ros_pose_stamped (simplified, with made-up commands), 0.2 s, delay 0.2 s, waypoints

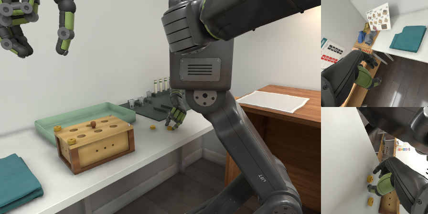R 160 -201 780, 45 46 -77, -71 70 1, 22, tips 15 21 125, 15 73 126, 6 44 74, -10 40 66, -22 39 60. L 206 480 1177, 1 0 -100, -94 -33 -1, 34, tips 15 -22 124, 23 -71 125, 7 -71 125, -10 -41 66, -21 -39 60. Base. Camera -26 768 1192, 22 -92 -31, -97 -22 -3
right_pose: {position: {x: 0.1596, y: -0.2010, z: 0.7796}, orientation: {x: -0.360, y: 0.868, z: 0.135, w: 0.314}}
right_gripper: {position: 0.0223}
right_thumb: {thumb_x: 0.0146, thumb_y: 0.0210, thumb_z: 0.1248}
right_index: {index_x: 0.0152, index_y: 0.0730, index_z: 0.1259}
right_middle: {middle_x: 0.0064, middle_y: 0.0436, middle_z: 0.0741}
right_ring: {ring_x: -0.0099, ring_y: 0.0403, ring_z: 0.0659}
right_little: {little_x: -0.0217, little_y: 0.0390, little_z: 0.0596}
left_pose: {position: {x: 0.2063, y: 0.4804, z: 1.1765}, orientation: {x: -0.817, y: 0.577, z: -0.004, w: 0.003}}
left_gripper: {position: 0.0337}
left_thumb: {thumb_x: 0.0150, thumb_y: -0.0224, thumb_z: 0.1242}
left_index: {index_x: 0.0234, index_y: -0.0709, index_z: 0.1254}
left_middle: {middle_x: 0.0066, middle_y: -0.0713, middle_z: 0.1254}
left_ring: {ring_x: -0.0099, ring_y: -0.0407, ring_z: 0.0656}
left_little: {little_x: -0.0215, little_y: -0.0388, little_z: 0.0595}
base: {forward: 0.0000, left: 0.0000, turn_left: 0.000}

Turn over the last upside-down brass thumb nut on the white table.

right_pose: {position: {x: 0.1604, y: -0.1980, z: 0.7729}, orientation: {x: -0.370, y: 0.839, z: 0.163, w: 0.365}}
right_gripper: {position: 0.0227}
right_thumb: {thumb_x: 0.0148, thumb_y: 0.0205, thumb_z: 0.1245}
right_index: {index_x: 0.0152, index_y: 0.0727, index_z: 0.1259}
right_middle: {middle_x: 0.0064, middle_y: 0.0437, middle_z: 0.0735}
right_little: {little_x: -0.0215, little_y: 0.0389, little_z: 0.0596}
left_pose: {position: {x: 0.2063, y: 0.4807, z: 1.1764}, orientation: {x: -0.817, y: 0.577, z: -0.004, w: 0.003}}
left_gripper: {position: 0.0344}
left_thumb: {thumb_x: 0.0150, thumb_y: -0.0229, thumb_z: 0.1243}
left_index: {index_x: 0.0243, index_y: -0.0710, index_z: 0.1254}
left_ring: {ring_x: -0.0100, ring_y: -0.0407, ring_z: 0.0652}
left_little: {little_x: -0.0215, little_y: -0.0389, little_z: 0.0596}
base: {forward: 0.0000, left: 0.0002, turn_left: 0.000}
